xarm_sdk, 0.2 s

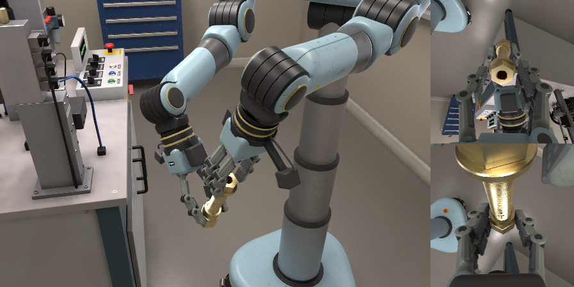R 570 -19 965, 10 52 -85, 98 -19 -1, 36. L 580 25 1070, -11 -37 -92, 92 -39 5, 45. Camera 1023 301 1471, -70 -48 -53, -56 83 0
right.set_servo_cartesian([570.4, -19.4, 965.0, -179.5, -31.6, 78.6])
right.set_gripper_position(292)
left.set_servo_cartesian([580.0, 24.7, 1069.7, 177.0, 22.2, 65.8])
left.set_gripper_position(371)

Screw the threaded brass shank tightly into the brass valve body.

right.set_servo_cartesian([570.2, -19.5, 966.6, -179.5, -31.8, 78.6])
right.set_gripper_position(1)
left.set_servo_cartesian([579.3, 25.1, 1069.4, 177.0, 22.2, 65.3])
left.set_gripper_position(43)
